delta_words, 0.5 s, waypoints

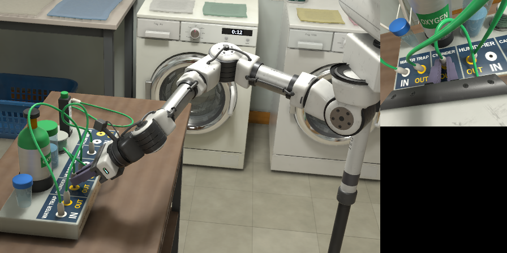R -238 816 1279, -79 60 8, 9 -1 100, 14. Base. Camera 1735, 2 46 89, 100 -5 0

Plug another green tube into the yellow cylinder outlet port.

R down 22 tipright 2 close 14
